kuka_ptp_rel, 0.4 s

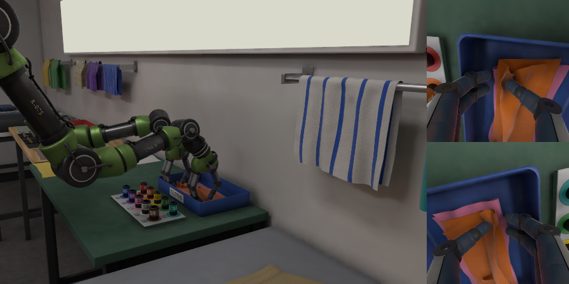R joints -7 22 83 -10 -67 -165, 662 -164 38, -2 0 -100, -99 12 2, 22, tips 0 -20 145, 12 19 147, -12 18 147. L joints -21 27 74 -14 -66 -157, 657 21 38, -4 0 -100, 100 0 -4, 22, tips 0 20 146, 12 -19 147, -12 -19 147. Torso joints 647. Base. Camera 27 -1212 487, 53 82 -21, 84 -54 0

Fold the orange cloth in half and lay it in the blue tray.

R: PTP_REL {A1 0.01, A2 -0.06, A3 0.73, A4 0.05, A5 -0.66, A6 -0.13}
R: GRIP(22.0)
L: PTP_REL {A1 0.01, A2 -0.16, A3 1.04, A4 0.10, A5 -0.85, A6 -0.24}
L: GRIP(21.7)
